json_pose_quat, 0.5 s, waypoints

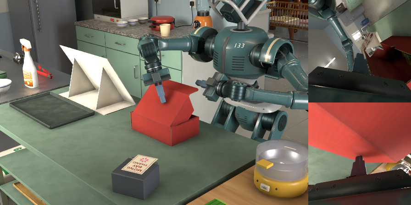R 555 12 155, 4 41 -91, -77 60 24, 0. L 393 63 198, -7 -100 -7, 72 0 -69, 0. Base. Camera 1692 1220 777, -63 -69 -36, -73 68 -3
{"right": {"position": [0.555, 0.012, 0.155], "rotation": [0.103, -0.410, 0.888, 0.181], "gripper": 0.000}, "left": {"position": [0.393, 0.063, 0.198], "rotation": [0.244, 0.308, 0.662, -0.638], "gripper": 0.000}, "base": [0.000, 0.000, 0.000]}

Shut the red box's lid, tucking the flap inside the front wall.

{"right": {"position": [0.555, 0.011, 0.155], "rotation": [0.103, -0.410, 0.888, 0.180]}, "left": {"position": [0.395, 0.059, 0.209], "rotation": [0.238, 0.319, 0.664, -0.633]}}
